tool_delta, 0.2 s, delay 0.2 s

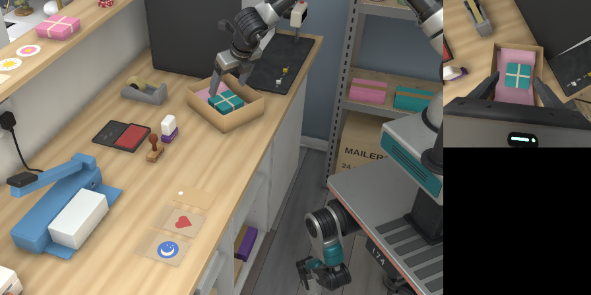R -2 817 1256, -24 91 35, 83 0 55, 98. Camera 1772, -2 65 76, 100 2 0

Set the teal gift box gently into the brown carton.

R497499406500500500500
